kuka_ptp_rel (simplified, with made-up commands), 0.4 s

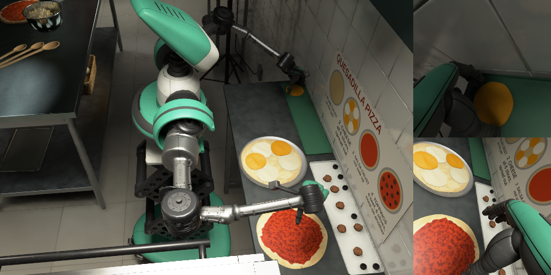R joints 75 100 -68 104 126 -72 -60, 380 -416 176, 2 2 -100, 51 86 2, 96, tips 15 -12 123, 21 106 124, 4 106 125, -13 107 122, -28 104 102. L joints 95 55 -110 95 49 -70 96, 568 325 28, 2 1 -100, -75 -67 -2, 81, tips 15 1 124, 24 -94 126, 6 -95 126, -10 -40 66, -21 -39 60. Torso joints 308. Base. Camera 32 -1015 1162, 6 68 -73, 100 -9 -1

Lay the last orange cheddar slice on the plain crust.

L: PTP_REL {A1 -1.09, A2 -0.33, A3 -0.19, A4 -0.40, A5 -0.85, A6 0.69, A7 0.83}
L: GRIP(80.5)
